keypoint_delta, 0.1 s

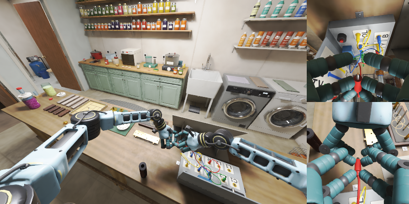R 132 504 326, -63 68 38, 47 -6 88, 27, tips 19 -22 131, 19 22 131, -19 9 128, -19 -9 128. L 117 556 337, 51 80 -32, 52 0 85, 12, tips 19 14 109, 19 -14 109, -19 -11 107, -19 12 108. Base. Camera 730, 0 59 81, 100 0 0

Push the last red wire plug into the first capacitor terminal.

R500500500498500496503500504i500500500m500493496r500507496 L500500500506500510494500490t500505500i500494500m500496496r500503496 B500500500
